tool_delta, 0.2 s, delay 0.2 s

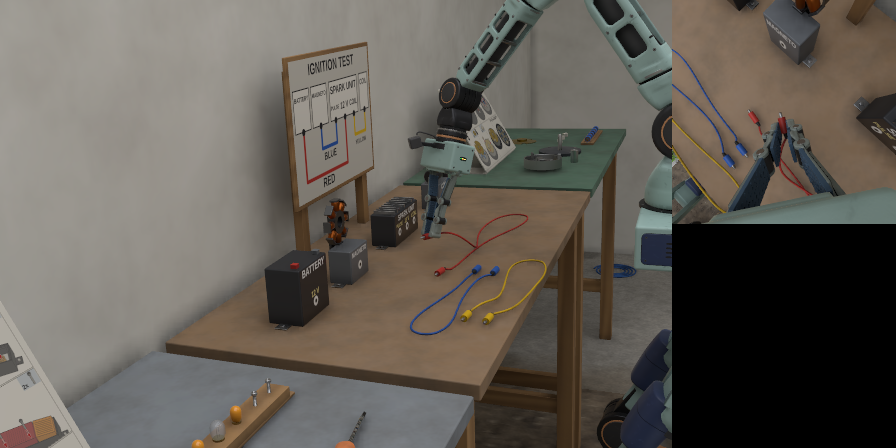R 171 475 1638, -26 95 -19, -58 1 82, 11. Base. Camera 1414, -2 27 96, 100 7 0

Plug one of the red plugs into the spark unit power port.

R450532481482501555489 B500500500
